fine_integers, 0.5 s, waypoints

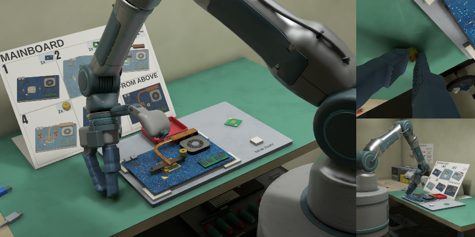R 367 382 23, -51 7 -86, -62 -73 30, 11. Camera -555 439 710, 85 -20 -49, -26 -96 -5
36692,38195,2328,26923,-10991,-7814,1140

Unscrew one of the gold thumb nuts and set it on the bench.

36640,38236,2235,26925,-10963,-7935,2211
